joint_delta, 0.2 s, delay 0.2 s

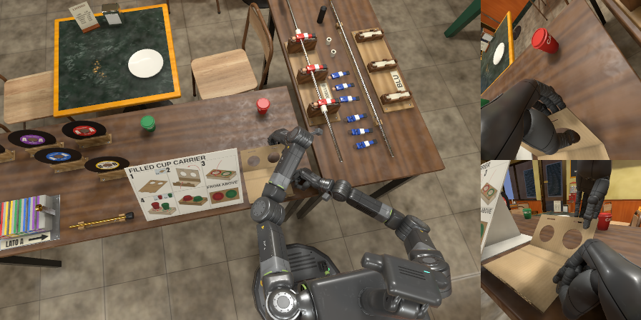R joints 29 29 -54 95 50 -20 32, 473 31 18, 4 74 -67, 90 26 35, 0, tips 21 44 80, 17 48 124, 6 43 75, -10 40 66, -22 39 60. L joints 66 -4 -48 51 16 -92 45, 621 43 84, -22 13 -97, -96 -23 18, 35, tips 15 -22 124, 21 -72 125, 4 -73 125, -13 -73 122, -27 -74 109. Torso joints 314. Base. Camera 120 331 1357, 35 -7 -93, -19 -98 1

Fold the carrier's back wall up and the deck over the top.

R568532399461635570424500t501500500i500500501m500500500r500500500l500500500 L457541447591511473573501t500500500i500500500m500500500r500500500l500500500 B500500500
